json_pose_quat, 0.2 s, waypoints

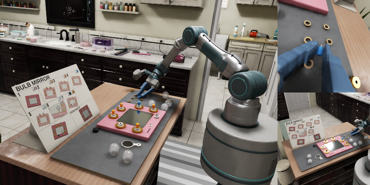R 671 39 31, 3 79 -61, 98 8 16, 16. Base. Camera -321 1061 609, 65 -67 -37, -70 -71 6
{"arm": {"position": [0.671, 0.039, 0.031], "rotation": [0.272, -0.580, -0.683, -0.349], "gripper": 0.016}, "base": [0.000, 0.000, 0.000]}

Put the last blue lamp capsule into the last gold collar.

{"arm": {"rotation": [0.272, -0.580, -0.684, -0.349], "gripper": 0.011}}
